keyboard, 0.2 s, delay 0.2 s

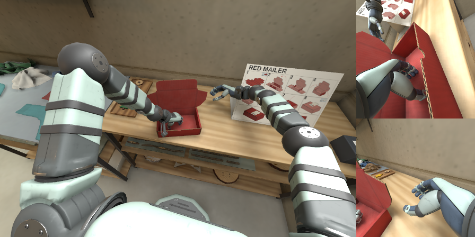R 191 491 522, -80 59 -9, -12 -2 99, 36, tips 13 15 105, 18 64 106, 4 64 105, -10 64 102. L -19 598 401, -5 99 10, -87 0 -50, 49, tips 12 -8 104, 17 -68 105, 3 -71 105, -11 -71 102. Base. Head 14 53. Camera 1393, 0 80 60, 100 0 0

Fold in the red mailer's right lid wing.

R> a11 f1 w6 x1 L> a1 z3 index 0 -2 0
